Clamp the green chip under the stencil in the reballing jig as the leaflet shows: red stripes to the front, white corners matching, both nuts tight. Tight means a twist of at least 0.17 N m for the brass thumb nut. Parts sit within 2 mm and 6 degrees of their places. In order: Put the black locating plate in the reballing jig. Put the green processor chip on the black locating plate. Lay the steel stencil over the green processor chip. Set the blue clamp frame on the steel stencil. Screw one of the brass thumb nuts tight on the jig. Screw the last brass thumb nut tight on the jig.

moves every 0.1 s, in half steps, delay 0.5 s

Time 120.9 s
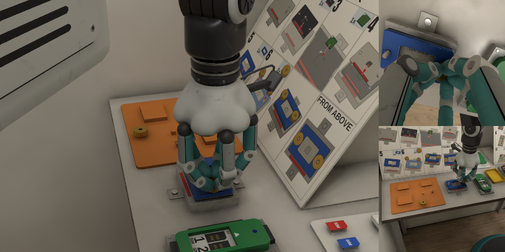C530 R510593379500600500465500406012t500489644i512495645m511509645r497516646l487492645e498431360

R499506497502402501500t500498501i505499501m503511505r494500501l497500501
R499502497502400501500t500501500i500499500r498499500
R501498498500398500500i498500500m500499500l501500500
R501498498500400500500i498500500
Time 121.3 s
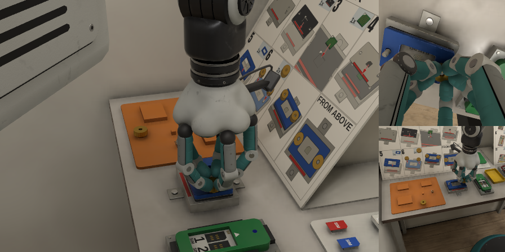C530 R510593379500600500471500404017t500483644i514495644m512511643r494517645l484493644e498431360

R501498498500400500500m499497499
R499498497500400500500
R499498497500400500500
R501498498502408501500
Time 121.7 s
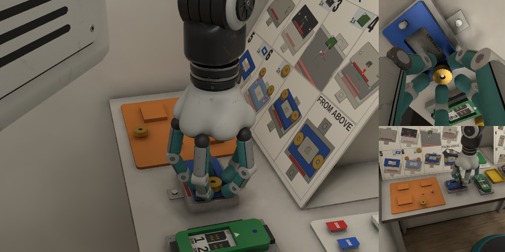C530 R509594379500600500546500411033t500477647i523492647m514522648r486519647l477493647e498432360

R501498498502444501500
R501498498500480500500
hold
hold
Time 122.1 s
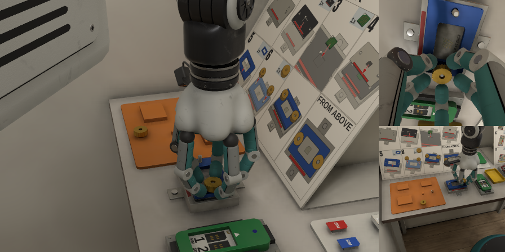C530 R509594379500600500595500468031t500477647i522493647m513519647r486519647l478493647e498432360

Rt500502500i498501500m499498500r501498500l503501500
R499500497500502500500t500506500i495502500m497495500r503496500l506502500
R499500497500506500500i494502500r503496500
R500498500500514500500t500506500i494502500m497495500r503496500l506502500
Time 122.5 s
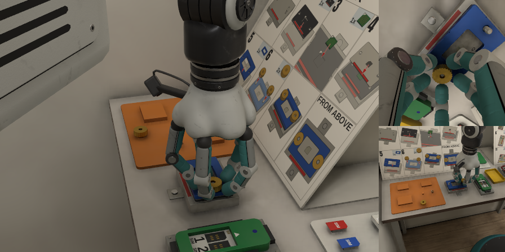C530 R510594379500600500600500502030t500477647i522493647m513519647r486519647l478493647e499432360

R501498498500534500500t500501499i499501499m499499499r504495499l502500499
R501498498500552500500t500505497i494503496m496494496r504495497l508502496
R501500498500562500500t500511494i485506491m490487491r508488491l517504490
R500498500500564500500t500517491i477509485m485481486r511481486l525506485
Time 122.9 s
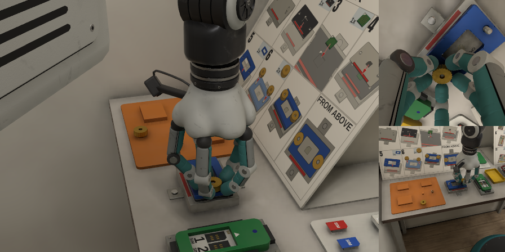C530 R510594379500600500600500500023t500481647i518494647m512516647r488516647l482494647e498432360

R500498500500562500500t500518490i476511484m483481485r510479485l526504483
R501498498501560498500i478513484m482483485r508478486l525502484
R499496497501546498500i480515485r506476486l526499484
R499496497502530501500i481516485m480487486r504475486l527496484
